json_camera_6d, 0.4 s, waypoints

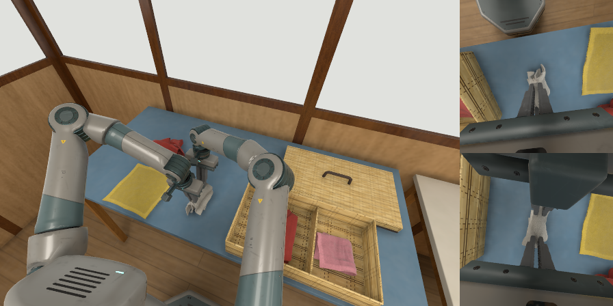R -125 139 932, -7 79 60, -93 -28 26, 9. L -154 194 880, 6 57 82, -93 -28 26, 10. Base. Camera 1658, 1 -69 -72
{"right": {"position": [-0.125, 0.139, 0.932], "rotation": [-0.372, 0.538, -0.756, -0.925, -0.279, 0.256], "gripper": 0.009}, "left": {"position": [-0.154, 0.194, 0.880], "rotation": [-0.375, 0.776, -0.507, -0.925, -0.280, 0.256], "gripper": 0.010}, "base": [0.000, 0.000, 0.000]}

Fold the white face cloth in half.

{"right": {"position": [-0.103, 0.163, 0.945], "rotation": [-0.372, 0.538, -0.756, -0.926, -0.278, 0.257], "gripper": 0.005}, "left": {"position": [-0.133, 0.218, 0.892], "rotation": [-0.374, 0.776, -0.507, -0.926, -0.277, 0.257], "gripper": 0.005}, "base": [0.000, 0.000, 0.000]}
